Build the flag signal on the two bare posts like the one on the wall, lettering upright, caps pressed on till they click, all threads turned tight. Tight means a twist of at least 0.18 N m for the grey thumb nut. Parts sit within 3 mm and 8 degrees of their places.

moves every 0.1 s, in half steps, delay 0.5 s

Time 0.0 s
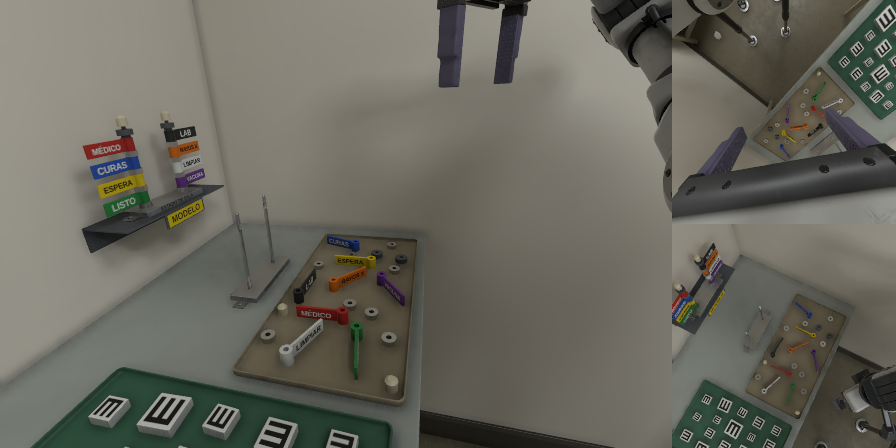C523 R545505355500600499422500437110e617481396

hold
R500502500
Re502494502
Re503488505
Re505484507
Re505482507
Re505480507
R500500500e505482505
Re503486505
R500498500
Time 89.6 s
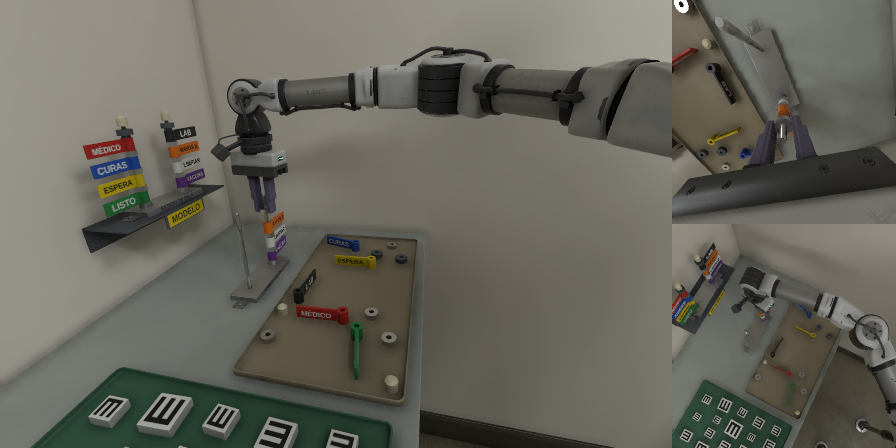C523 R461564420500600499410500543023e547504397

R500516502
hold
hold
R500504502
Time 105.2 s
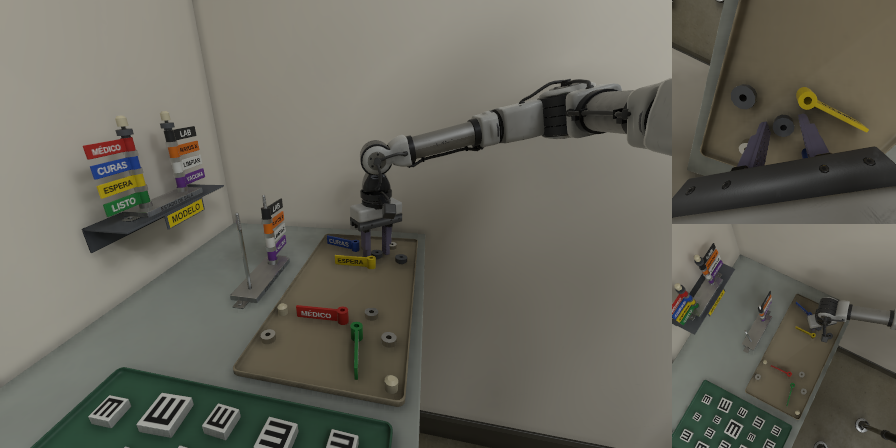C523 R522596422499600499409499459026e609518410

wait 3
R500482500
R496460499
R484432499500494500500
R465414499500488500500
R437412499500480500500
R411418496498472500500
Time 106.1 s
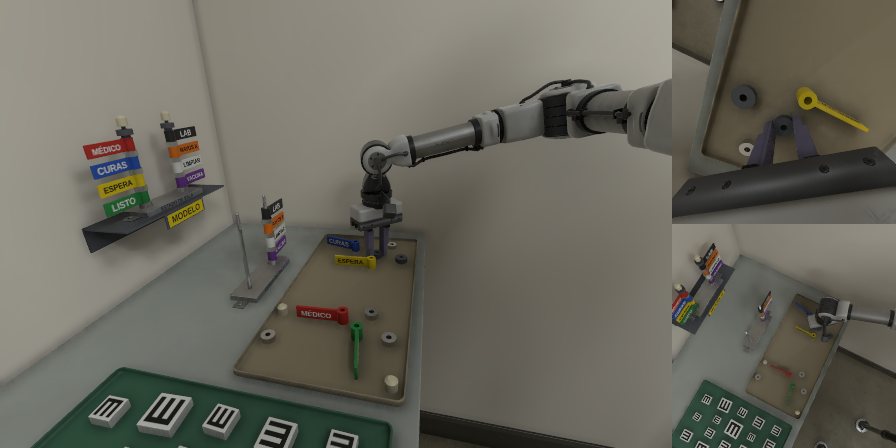C523 R522596422499600499409499459025e609518410

R395424495500466500500
R391428494500464500500
R391428494500466500500
R391428496502466500500
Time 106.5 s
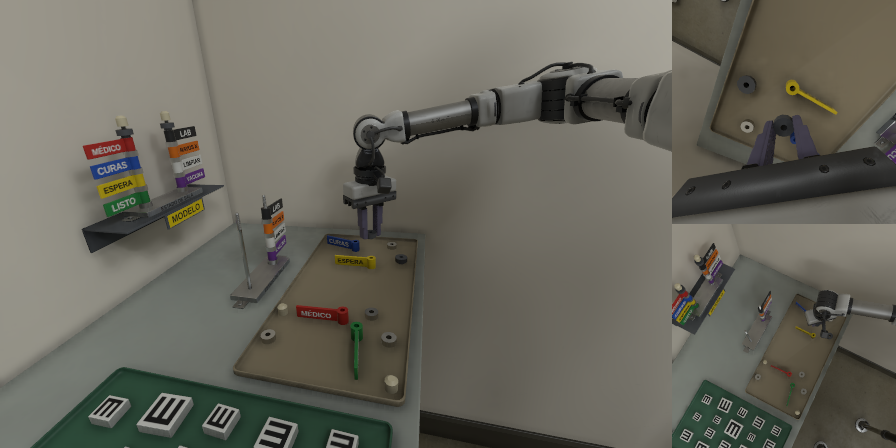C523 R514579422499600500413499451025e603509410

R391430496502464500500
R393432496500464500500
R397444495500466500500
R407466495502470502500
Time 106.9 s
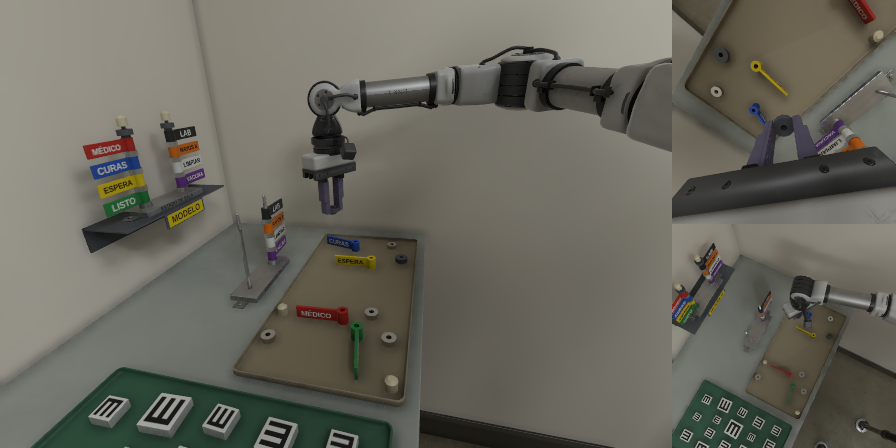C523 R494565421499600499426498433025e586505410

R441500498502482502500
R477528501502494500500
R497532504
R502520502
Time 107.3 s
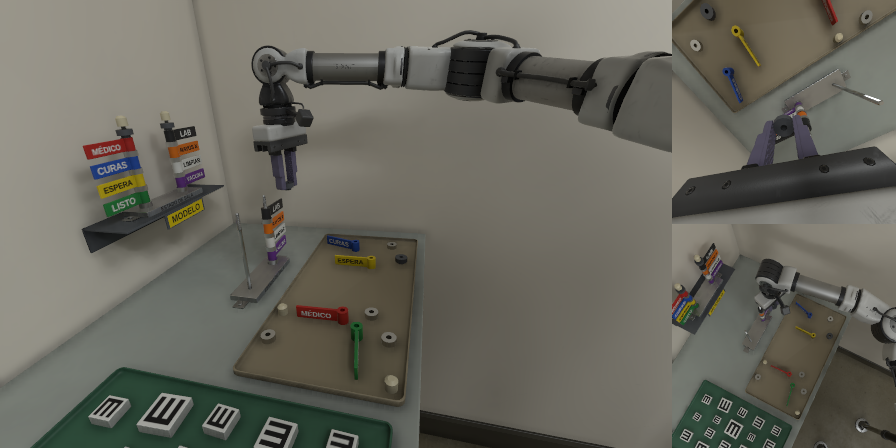C523 R471550420500600498447498415025e561499403

R502510502
hold
hold
hold
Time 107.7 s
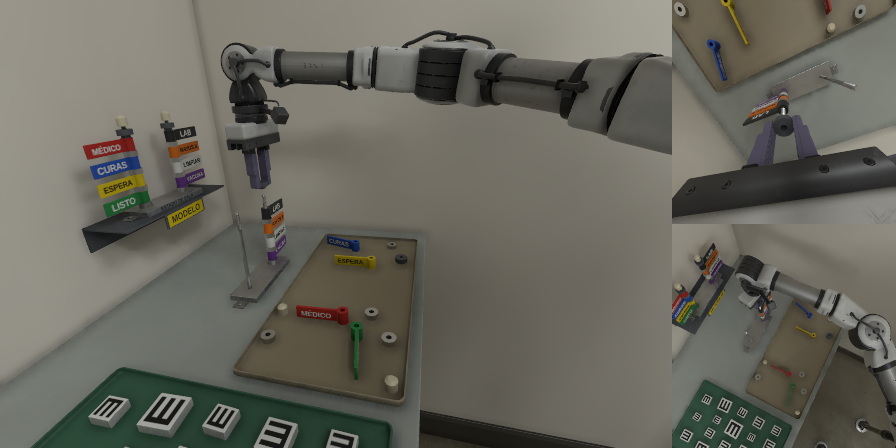C523 R460550420499600499457499410025e546500396

hold
hold
R500502498
R500504498
R502508498
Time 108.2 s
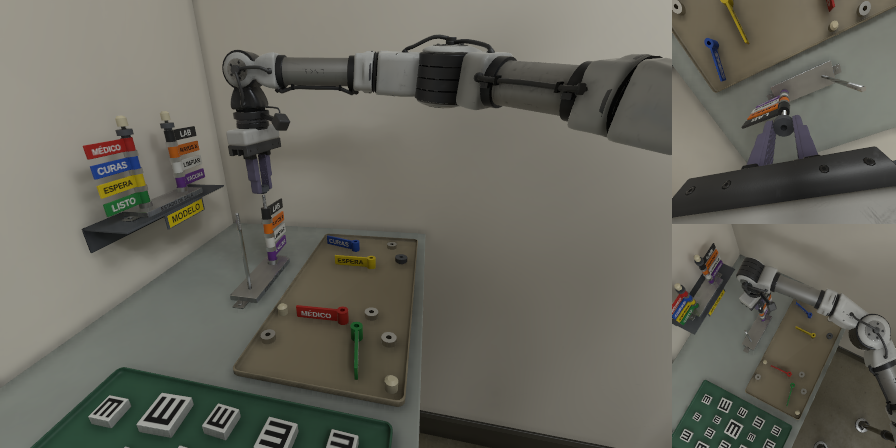C523 R460552420499600499456499410025e547501396

R500510500
R500510500
R500512500500498500500
R500512500500494500500
R500510500500492500500
R500510500500492500500
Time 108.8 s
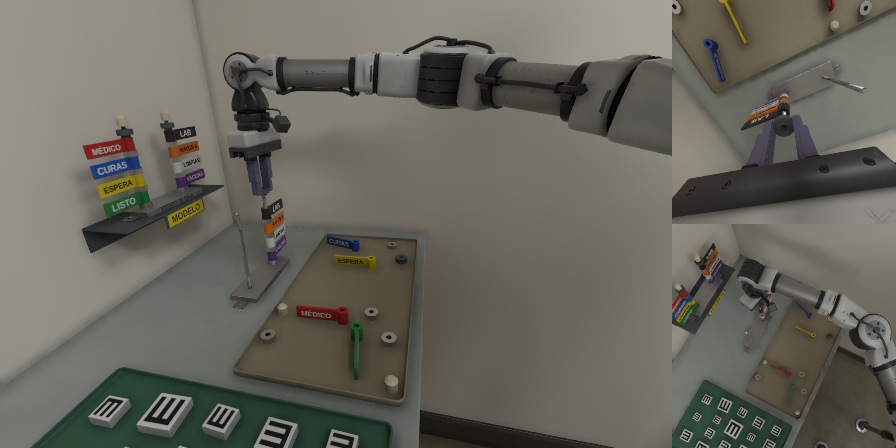C523 R461553420499600499456499410025e547501396

R500510500500492500500
R500510500500492500500
R500510500500492500500
R500512500500494500500
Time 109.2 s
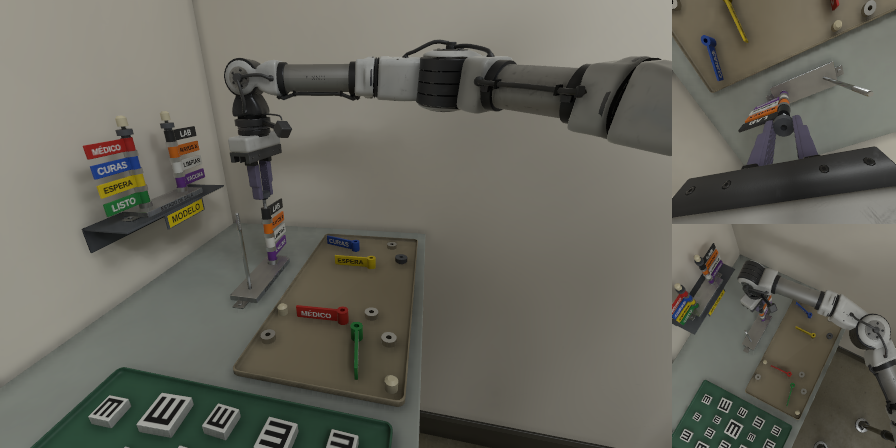C523 R460556420499600499459499409025e547502397

R500512500500494500500
R500510500
R502506500
R500500500
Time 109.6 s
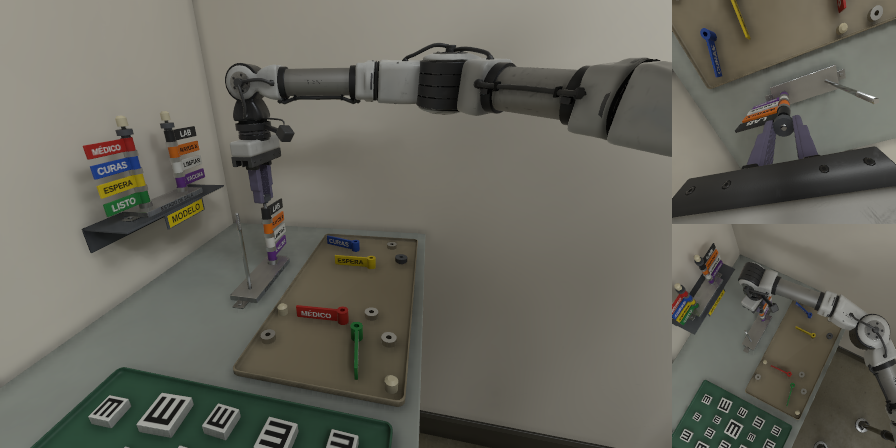C523 R460558420499600499465499406025e548503397

hold
hold
hold
hold
hold
